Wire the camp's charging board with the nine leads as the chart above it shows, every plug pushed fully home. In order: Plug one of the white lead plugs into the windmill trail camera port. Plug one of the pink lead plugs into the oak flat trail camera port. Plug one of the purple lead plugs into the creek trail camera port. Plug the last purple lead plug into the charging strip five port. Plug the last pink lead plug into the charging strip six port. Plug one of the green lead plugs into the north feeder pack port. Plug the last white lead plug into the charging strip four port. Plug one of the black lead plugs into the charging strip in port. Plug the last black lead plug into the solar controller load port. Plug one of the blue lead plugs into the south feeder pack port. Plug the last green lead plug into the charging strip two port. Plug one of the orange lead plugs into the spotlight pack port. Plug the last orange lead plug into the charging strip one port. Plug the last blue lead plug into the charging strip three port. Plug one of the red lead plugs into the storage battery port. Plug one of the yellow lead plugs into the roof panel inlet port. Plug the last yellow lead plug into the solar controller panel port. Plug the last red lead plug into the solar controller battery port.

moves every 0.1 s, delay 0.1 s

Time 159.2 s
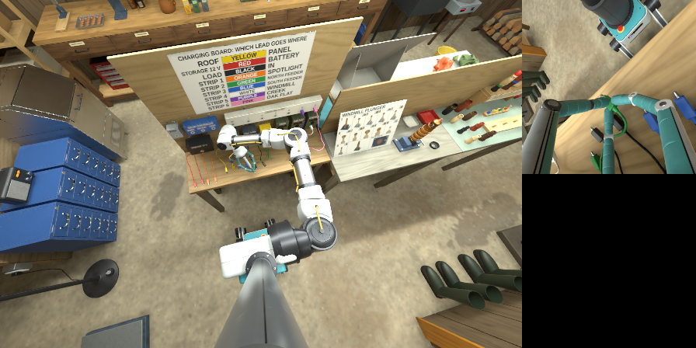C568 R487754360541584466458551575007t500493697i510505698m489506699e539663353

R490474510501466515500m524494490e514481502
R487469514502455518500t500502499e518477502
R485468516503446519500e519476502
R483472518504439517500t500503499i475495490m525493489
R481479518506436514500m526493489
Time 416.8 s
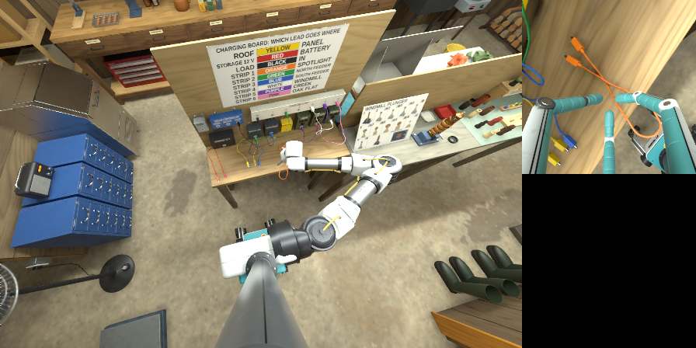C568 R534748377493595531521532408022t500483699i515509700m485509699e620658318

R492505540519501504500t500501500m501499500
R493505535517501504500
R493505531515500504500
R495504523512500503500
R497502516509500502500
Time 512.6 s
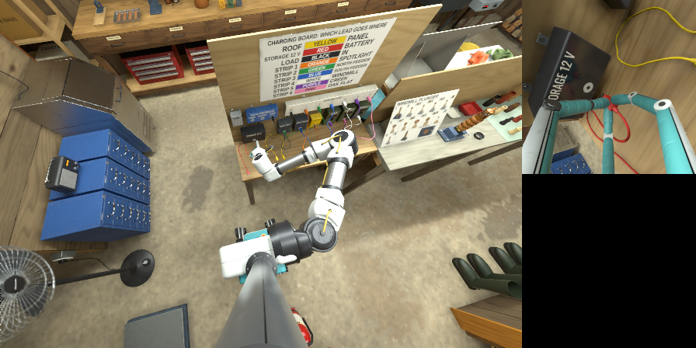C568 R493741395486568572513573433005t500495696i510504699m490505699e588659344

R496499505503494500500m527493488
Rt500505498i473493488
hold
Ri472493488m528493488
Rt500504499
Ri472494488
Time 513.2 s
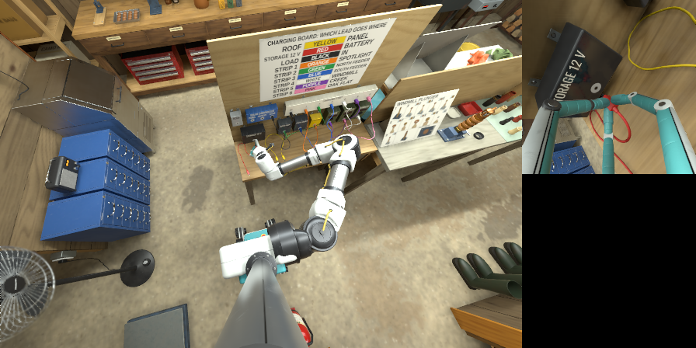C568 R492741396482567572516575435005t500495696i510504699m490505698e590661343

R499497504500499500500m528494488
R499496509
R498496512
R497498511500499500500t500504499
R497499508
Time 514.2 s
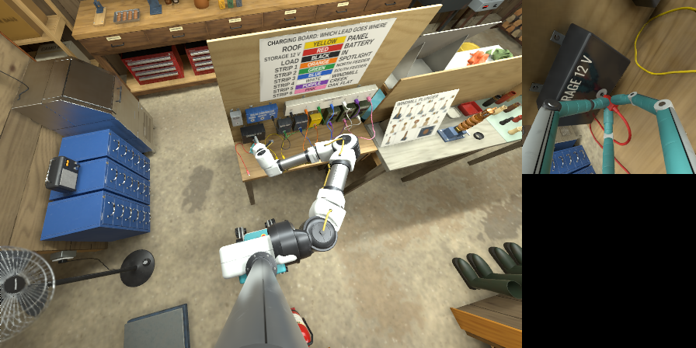C568 R491742402481567572517574436006t500494697i510504699m490505698e589660344

Rt500502500
Rm529494488
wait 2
R499499501t500504498i468492485m532492485
R499499502t500505498i467492485m533492485
R498498503i468493485m532493485
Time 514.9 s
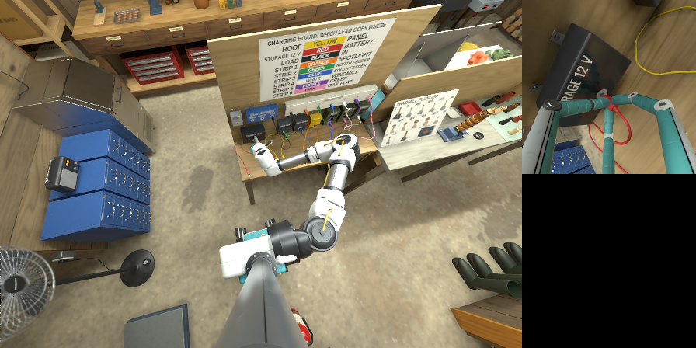C568 R491742402481567572517575436006t500494697i510505699m490505698e589660344

R498498504t500504499
R498498504
R498499505
R498499505t500502500
R498499506i467492485
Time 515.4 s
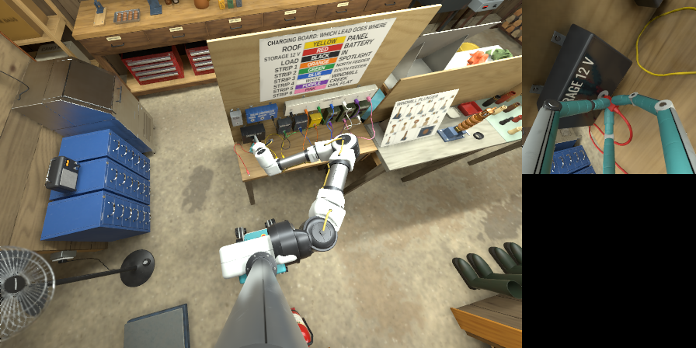C568 R491741403481567572517574435006t500496696i509506698m490506698e589660344

R498499506
R498499507
R498499507t500501500m533491485
R498499508
hold
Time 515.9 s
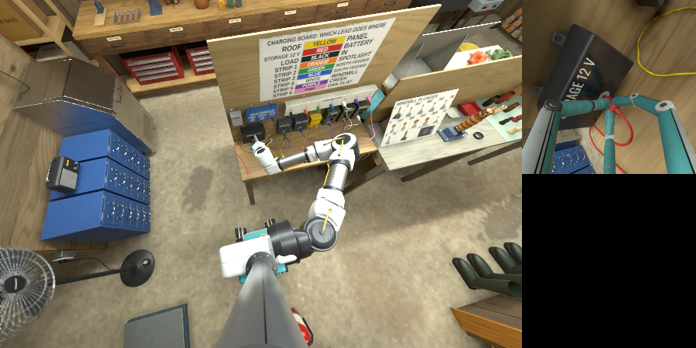C568 R490741405481567572517574435006t500496696i509508699m490507698e588660345

R498499507
hold
hold
R498498506t500501500i466489484m534489484
R499497507
hold
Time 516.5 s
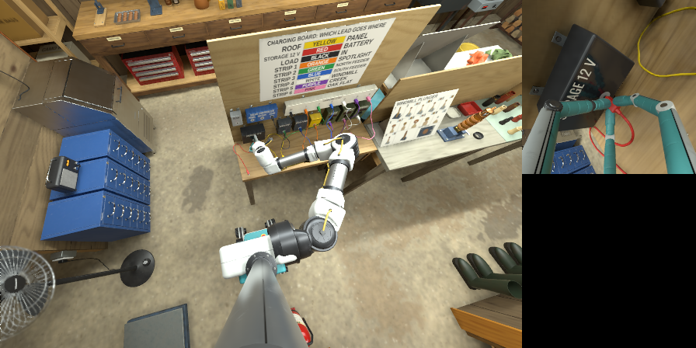C568 R490741405481567571517574435006t500497696i509508698m490508698e588660345

R499496507m535489484
R499497507
R498497508
R498498509
Ri465489484
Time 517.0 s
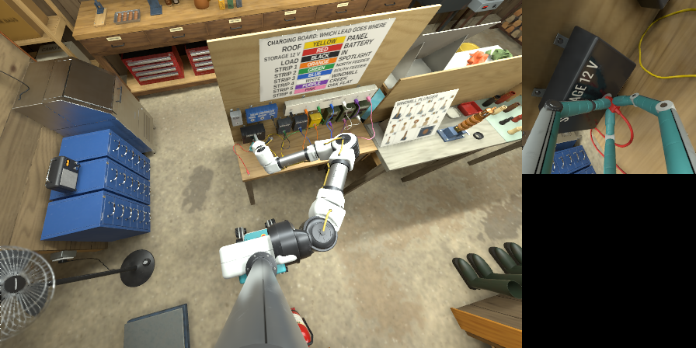C568 R490741406481567571517574435006t500497696i509508698m490508698e588659345

R499498506
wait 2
R499498503i482494493m518494493
R500498501t500499500i500500501m500500501
R500498499i501500500m499500500
R500498498t500498500i501500500m499500500
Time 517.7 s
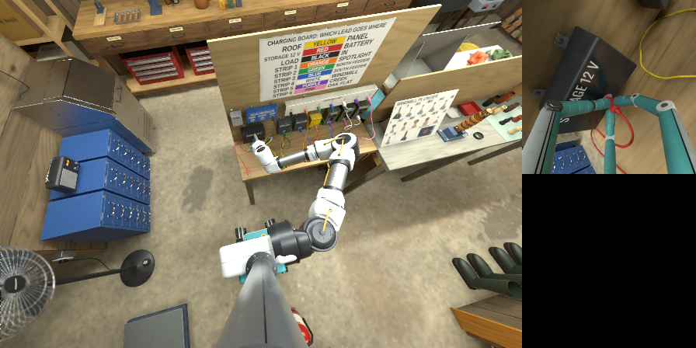C568 R491741406481567572517574435009t500497696i510509699m488509699e588659345

R500499496t500497500i501501499m500501499
R501498495t500497500i502502499m499501499
R501495493t500491502i505502500m496503500
R503491490499501500500t500490503i505501501m495502501
R506486483497505504500t500491503i503500501m496501501
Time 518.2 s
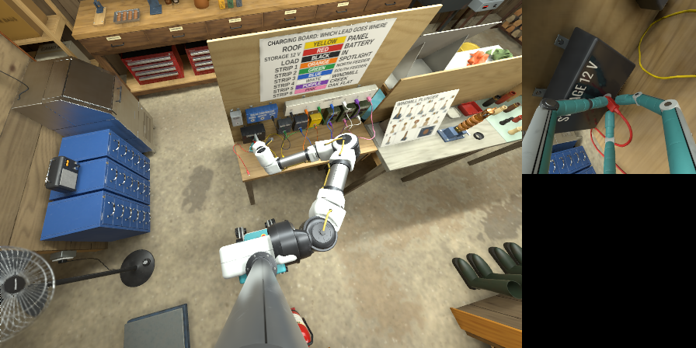C568 R491740404481567572517574435019t500489697i514510699m484511699e589660344

R511484474493510509500t500495501m499499500
R518486465487519516500t500497500i501499500m501498500e525497486
R525490459482528522500t500498500e530500482
R531497454477538528500e533504478
R534503453474545531500e537507474
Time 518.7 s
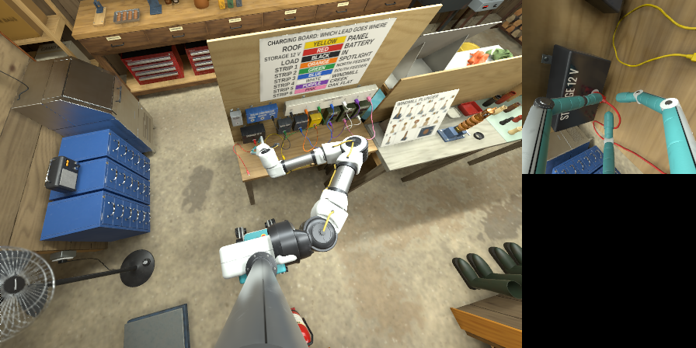C568 R499736390484575564481561423026t500481699i517509699m483509699e599659338

R537508458473550530500
R539512466473551527500
R540517480475549522500
R540521493476546518500
R538523506479540514500
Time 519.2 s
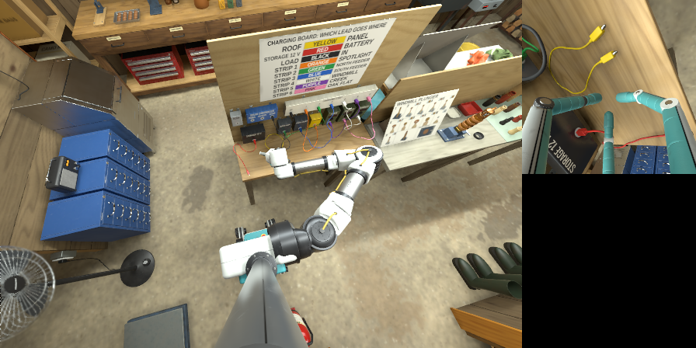C568 R515743378490590543418517445026t500481699i517509699m483509699e610662329

R533522513483534510500
R526517514487525506500
R518512511491518504500
R511507507e502497498
R505503503498505501500
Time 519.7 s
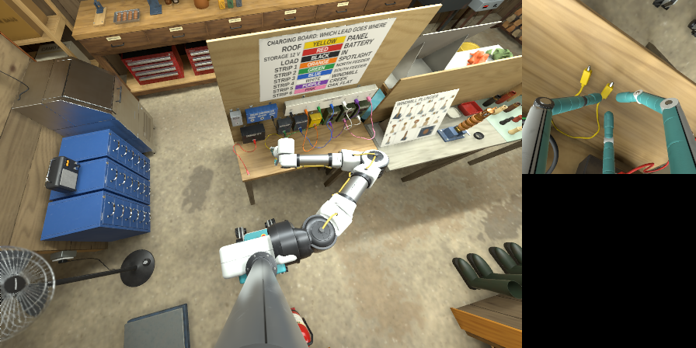C568 R525750381493595529403501474026t500481699i517509699m483509699e613662326

hold
hold
hold
R497506502499498499500
R496513504498497498500
R495518505
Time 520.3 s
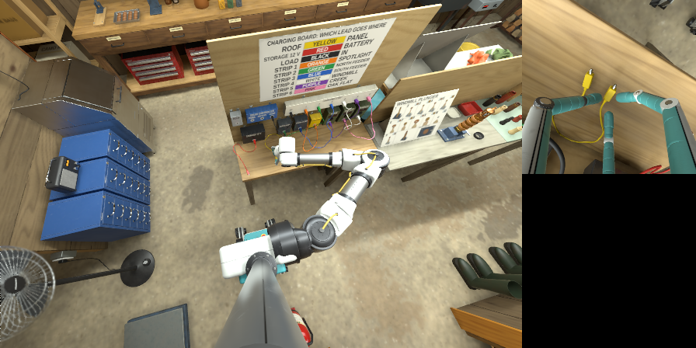C568 R526751382493596528403500476026t500481699i517509699m483509699e613662326

R497518505499498499500
R498513503
Rt500502500i498499500m502499500
R499503500t500504500i496498500m504498500
Rt500504500m504498500
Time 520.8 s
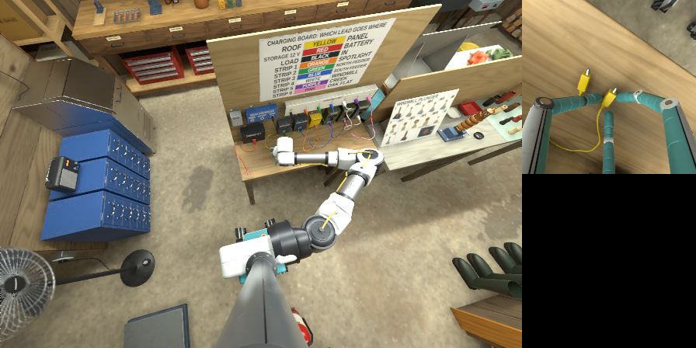C568 R525758384494596526404501473024t500482699i516509699m484509699e610664328

Rt500501500i499500500m501499500
R499499499t500504499i494497498m506497498
Rt500507497i490494496m510495496
Rt500504498i495496498m505497498
R498498498t500505498m503496498
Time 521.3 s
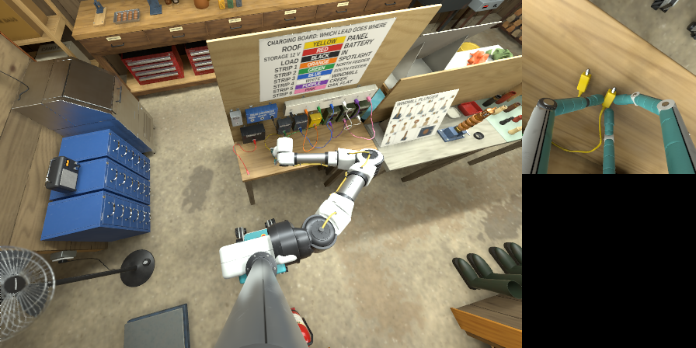C568 R525758384494596526404501473014t500485699i510507698m490507698e610664328

R496497496m502495499
R491496492500501500500t500506499i499497500
R485496488499502500500i497496499m503496499
R477497482t500506499i495495498m503498499
R470497477498503500500i494494497m504498499
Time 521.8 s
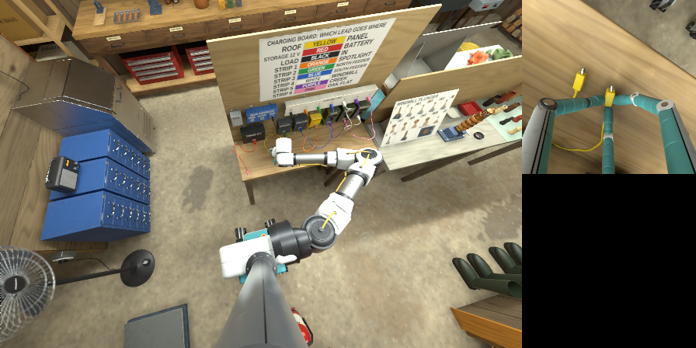C568 R523758382494596526403501474011t500487698i511507699m491504698e609664329

R465498473498503500500
R464498471498504500500e479504516
R465499468498503500500i496494498m502500500e479504515
R467499467497502500500e479504514
R470499467e481505512
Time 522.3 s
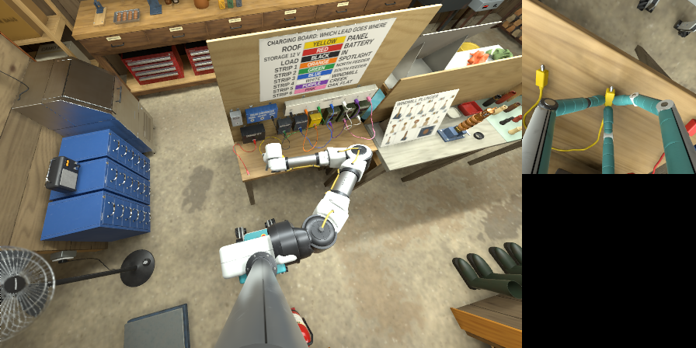C568 R509757371495597524402500479010t500487699i510507698m491504698e599667337

R473500467497500500500
R478501471
R482501475498500500500i496493498
R487501482
R491501487t500504499i497495499m501500500
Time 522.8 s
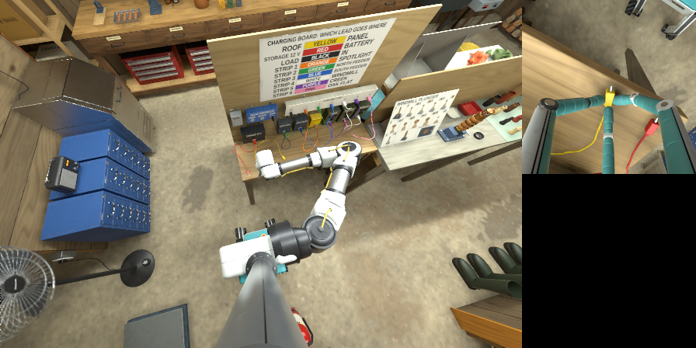C568 R500757360495598521402499479011t500487699i510506698m491504698e593669340

R495502492t500502500i499499500
Rt500500499i500501500m500501500
Rt500499500i501501500m499501500
Rt500499499i503501499m499502500
Rt500498500i503501500m498503500
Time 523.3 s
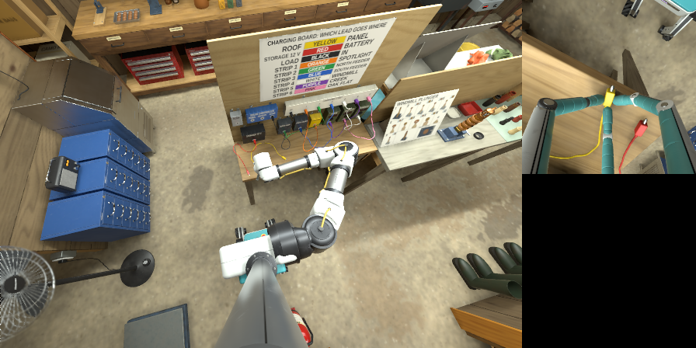C568 R499758357495598520402499479014t500485699i511508699m489504698e592670341

Rt500497500i503501500m498503500
Rt500498500
R499498499i502501500m497502501
R499495499t500499501i502501501m497502502
R500492498500501499500i502501501
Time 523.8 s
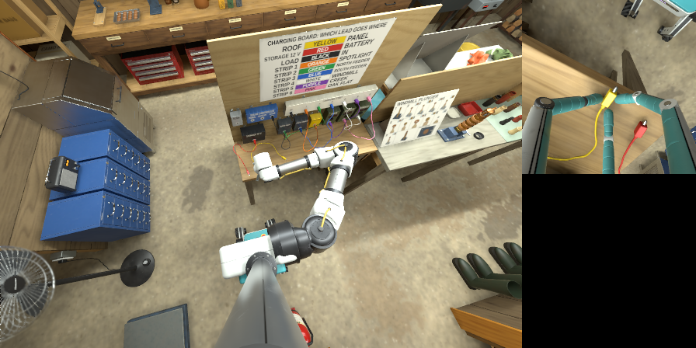C568 R499758357495598520402499479020t500482699i514509698m487507698e592670341

R500488498497505500500m498502501
R500485499494511501500t500499500i501500500
R500483502488522501500i501500500
R501483505483532500500
R501485508479543498500e490489507
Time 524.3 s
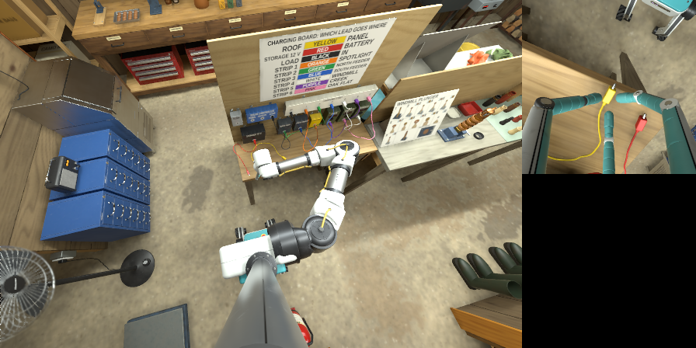C568 R499754357497599513400497494026t500481700i516510699m483509700e591667342

R501488511476551496500t500503500i498499500m502499500e487491508
R501491512474556492500t500504499i496498499m505497499e481494510
R500494512473557488500t500508498i491494497m510494497e475496512
R500497512474557483500t500501500i499499500m502499500
R500499512475555479500t500498501m497502501
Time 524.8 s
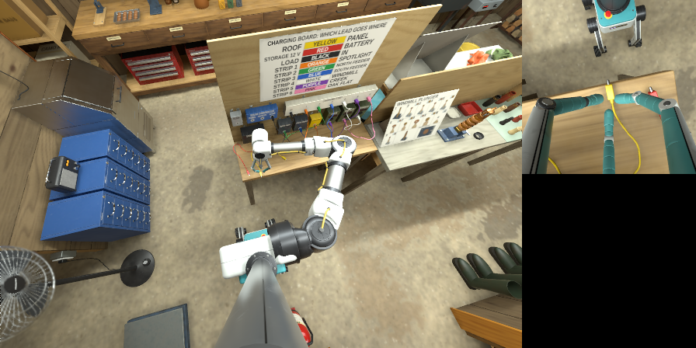C568 R501751359502598483417511554016t500485699i512507698m488507699e585665345

R500500511478550477500
R500501509480543478500
R500501507485533481500
R500501504490523485500
R500500502494513491500
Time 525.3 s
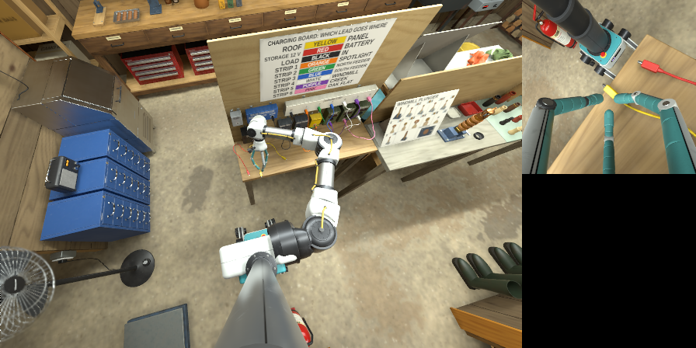C568 R501750362506586450475550583020t500483700i514508699m486508700e572666349

hold
R500499499499502498500
hold
hold
hold
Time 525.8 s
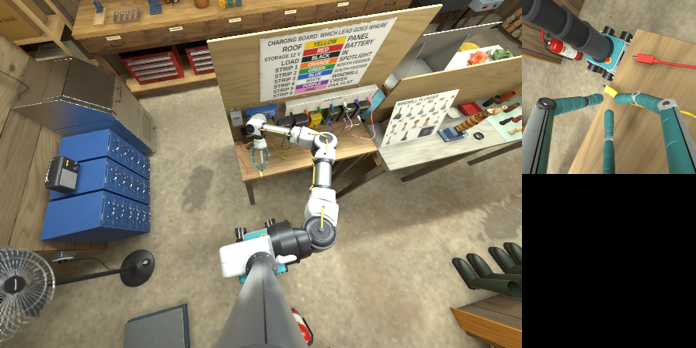C568 R502750362507583445488556582020t500483700i514508699m486508700e569667350

R497504494499498499500
R495508489497496499500
R493512485496494499500
R493514484495493499500
R495515488
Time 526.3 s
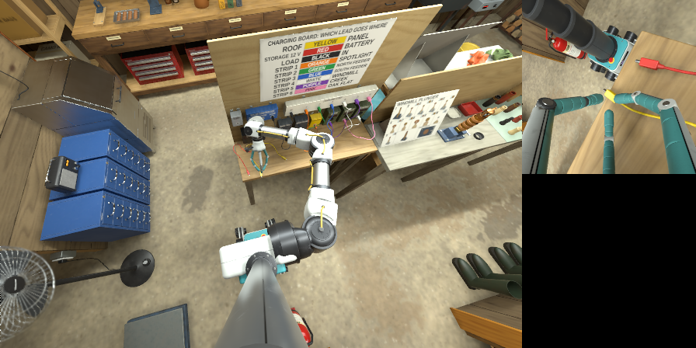C568 R501753359510581443485558580020t500483700i514508699m486508700e567668350

R497515492498497499500
R499513497
R499509498
Re496501501
hold
